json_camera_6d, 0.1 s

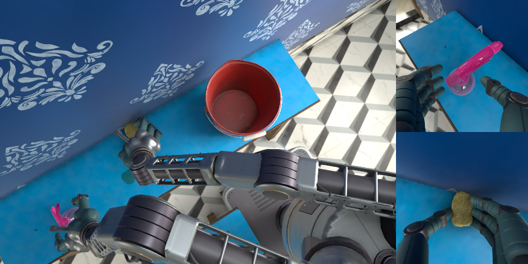R -262 19 1357, -26 -31 91, 70 -71 -4, 52, tips 0 -41 233, 37 35 235, 0 39 235, -37 38 235. L -504 352 1274, -60 2 80, 15 -98 14, 108, tips 0 70 232, 37 -67 235, 0 -67 235, -37 -67 235. Camera 1996, 1 -15 -99
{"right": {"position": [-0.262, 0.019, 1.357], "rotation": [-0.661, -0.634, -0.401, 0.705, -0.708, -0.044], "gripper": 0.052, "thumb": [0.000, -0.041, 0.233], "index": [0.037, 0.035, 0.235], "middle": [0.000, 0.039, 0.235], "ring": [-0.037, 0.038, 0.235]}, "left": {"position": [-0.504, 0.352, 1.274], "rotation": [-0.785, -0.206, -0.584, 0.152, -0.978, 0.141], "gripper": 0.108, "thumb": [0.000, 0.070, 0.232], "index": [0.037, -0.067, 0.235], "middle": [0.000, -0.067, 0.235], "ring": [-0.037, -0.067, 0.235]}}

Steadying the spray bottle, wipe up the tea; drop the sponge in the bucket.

{"right": {"position": [-0.263, 0.019, 1.363], "rotation": [-0.658, -0.634, -0.406, 0.705, -0.708, -0.036], "gripper": 0.044, "thumb": [0.000, -0.034, 0.230], "index": [0.037, 0.033, 0.234], "middle": [0.000, 0.034, 0.233], "ring": [-0.037, 0.033, 0.234]}, "left": {"position": [-0.506, 0.352, 1.278], "rotation": [-0.781, -0.207, -0.590, 0.152, -0.978, 0.142], "gripper": 0.099, "thumb": [0.000, 0.065, 0.232], "index": [0.037, -0.062, 0.235], "middle": [0.000, -0.062, 0.235], "ring": [-0.037, -0.062, 0.235]}}
